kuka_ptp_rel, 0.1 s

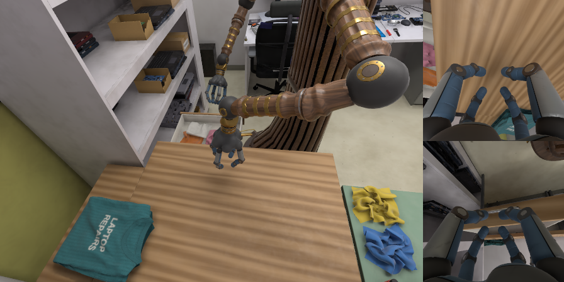R joints 80 54 -143 100 46 -16 -55, 465 -157 769, 33 57 -75, -29 82 49, 39, tips 0 -30 179, 29 0 179, 0 30 179, -30 0 179. L joints 90 78 -128 120 49 -63 5, 445 478 927, 12 7 -99, -76 64 -5, 55, tips 0 37 179, 37 0 179, 0 -37 179, -37 0 179. Torso joints 544. Base. Camera 462 1049 1699, 4 -67 -74, -99 7 -11

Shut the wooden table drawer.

R: PTP_REL {A1 -0.85, A2 0.07, A3 -0.42, A4 -0.62, A5 0.13, A6 1.36, A7 -0.51}
R: GRIP(39.7)
L: GRIP(55.0)
